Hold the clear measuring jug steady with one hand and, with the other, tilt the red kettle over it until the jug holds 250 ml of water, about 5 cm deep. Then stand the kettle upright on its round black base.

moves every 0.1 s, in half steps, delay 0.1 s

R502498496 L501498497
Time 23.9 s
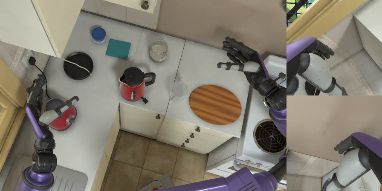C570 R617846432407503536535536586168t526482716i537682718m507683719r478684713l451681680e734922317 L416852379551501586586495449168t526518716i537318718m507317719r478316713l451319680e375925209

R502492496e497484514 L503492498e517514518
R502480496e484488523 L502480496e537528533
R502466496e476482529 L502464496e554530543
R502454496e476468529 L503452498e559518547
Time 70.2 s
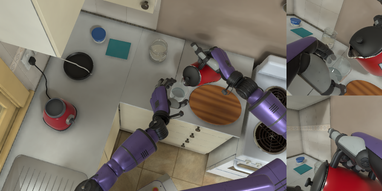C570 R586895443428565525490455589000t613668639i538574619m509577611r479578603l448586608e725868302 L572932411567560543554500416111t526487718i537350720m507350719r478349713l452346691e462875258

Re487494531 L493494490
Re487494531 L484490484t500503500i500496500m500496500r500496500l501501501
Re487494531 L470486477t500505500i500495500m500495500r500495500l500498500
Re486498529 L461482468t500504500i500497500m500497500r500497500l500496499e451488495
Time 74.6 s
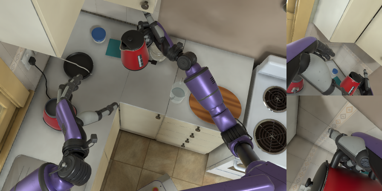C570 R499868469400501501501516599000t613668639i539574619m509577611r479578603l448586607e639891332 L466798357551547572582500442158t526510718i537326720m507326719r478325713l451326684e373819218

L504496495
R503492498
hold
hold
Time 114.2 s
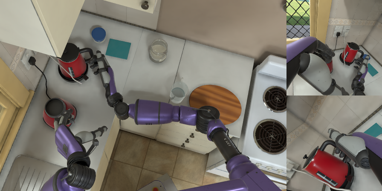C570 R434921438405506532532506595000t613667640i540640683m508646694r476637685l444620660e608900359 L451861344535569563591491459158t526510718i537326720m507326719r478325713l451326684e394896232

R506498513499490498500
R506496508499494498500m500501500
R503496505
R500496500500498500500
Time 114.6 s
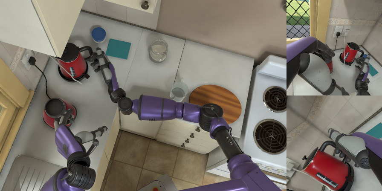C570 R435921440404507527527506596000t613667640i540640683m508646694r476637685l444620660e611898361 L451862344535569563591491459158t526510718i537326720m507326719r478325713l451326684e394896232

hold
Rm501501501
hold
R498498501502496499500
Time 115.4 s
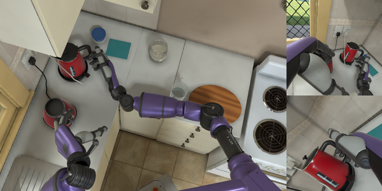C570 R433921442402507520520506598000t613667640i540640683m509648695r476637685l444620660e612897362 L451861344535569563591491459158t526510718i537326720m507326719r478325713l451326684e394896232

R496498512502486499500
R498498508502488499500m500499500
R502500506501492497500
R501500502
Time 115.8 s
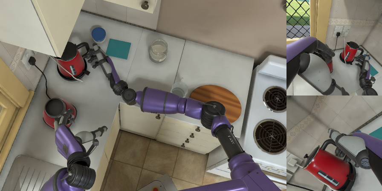C570 R432921444401507511511505599000t613667640i540640683m509647694r476637685l444620660e613895363 L451862344535569563591491459158t526510718i537326720m507326719r478325713l451326684e394896232

Rm499500500
R501496497500500500500
hold
Rm500501500
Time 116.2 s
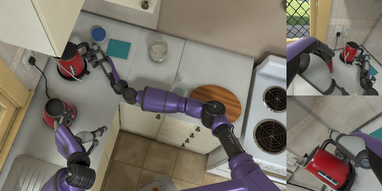C570 R432922444401507511511505599000t613667640i540640683m508646694r476637685l444620660e613895364 L450862344535569563591491459158t526510718i537326720m507326719r478325713l451326684e394896232

hold
hold
R501494497
R499492498
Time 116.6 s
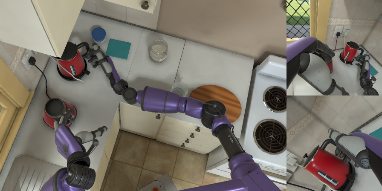C570 R432922444401507511511505599000t613667640i540640683m508647694r476637685l444620660e613895364 L450862344535569563591491459158t526510718i537326720m507326719r478325713l451326684e394896232

hold
hold
hold
R507490495m501501500
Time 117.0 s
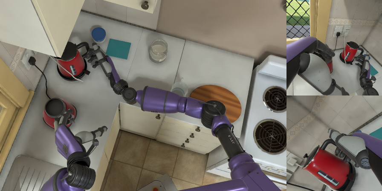C570 R432921444401508511512505599000t613667640i540640683m508647694r476637685l444620660e613894364 L451862344535569563591491459158t526510718i537326720m507326719r478325713l451326684e394896232

R513486494
R521478488
R526470485
R532454480502500503500m500499500e520488511
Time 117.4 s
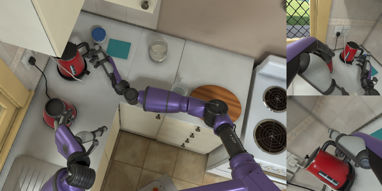C570 R436918442401508512512505599000t613667640i540640683m509648694r476637685l444620660e618893366 L451862344535569563591491459158t526510718i537326720m507326719r478325713l451326684e394896232

R536438475506500505500
R540428473507500507500
R538422471508500509500
R538418471510500510500
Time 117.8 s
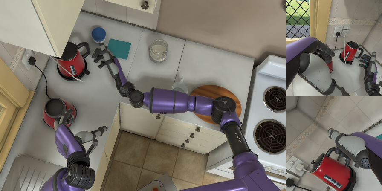C570 R445905437401505516516502599000t613667640i540640683m509647694r476637685l444620660e628890369 L451861344535569563591491459158t526510718i537326720m507326719r478325713l451326684e394896232

R538418471508500512500e522496504
R535422473508498512500e519494504
R532430476508498512500e516498501
R524444481507498510500
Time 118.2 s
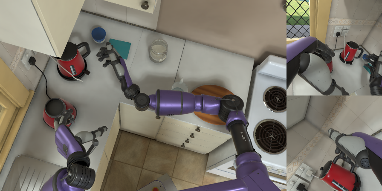C570 R453889432402499519519498598000t613667640i540640683m509647694r476637685l444620660e636887370 L451861344535569563591491459158t526510718i537326720m507326719r478325713l451326684e394896232

R517462486506498508500
R507478493
hold
R501496497
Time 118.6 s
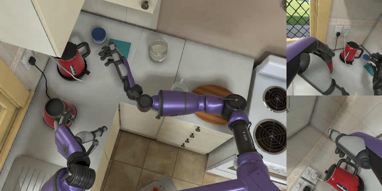C570 R455884430402496518518497598000t613667640i540640683m509647694r476637685l444620660e638887370 L451862344535569563591491459158t526510718i537326720m507326719r478325713l451326684e394896232

hold
hold
hold
R503498498
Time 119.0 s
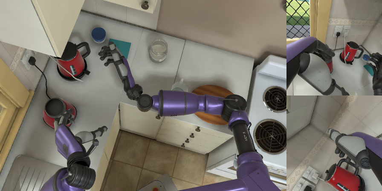C570 R455884430402495518518496598000t613667640i540640683m509647694r476637685l444620660e638887370 L451862344535569563591491459158t526510718i537326720m507326719r478325713l451326684e394896232

hold
hold
R501498497
hold
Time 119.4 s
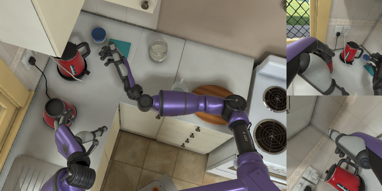C570 R455884430402495518518496598000t613667640i540640683m509647694r476637685l444620660e638887370 L451862344535569563591491459158t526510718i537326720m507326719r478325713l451326684e394896232

hold
hold
hold
hold
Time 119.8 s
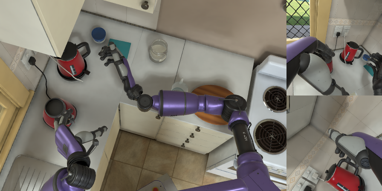C570 R455884430402495518518496598000t613667640i540640683m509647694r476637685l444620660e638888370 L451862344535569563591491459158t526510718i537326720m507326719r478325713l451326684e394896232

hold
hold
hold
hold
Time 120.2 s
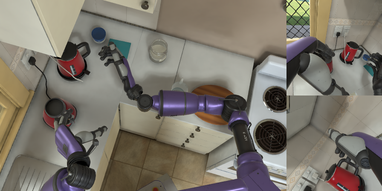C570 R455884430402495518518496598000t613667640i540640683m509647694r476637685l444620660e638888370 L451862344535569563591491459158t526510718i537326720m507326719r478325713l451326684e394896232

hold
hold
hold
hold
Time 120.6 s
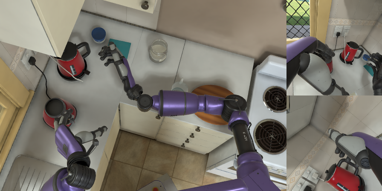C570 R455884430402495518518496598000t613667640i540640683m509647694r476637685l444620660e638888370 L451862344535569563591491459158t526510718i537326720m507326719r478325713l451326684e394896232

hold
hold
hold
hold
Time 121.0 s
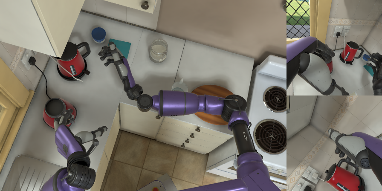C570 R455884430402495518518496598000t613667640i540640683m509647694r476637685l444620660e638888370 L451862344535569563591491459158t526510718i537326720m507326719r478325713l451326684e394896232

done
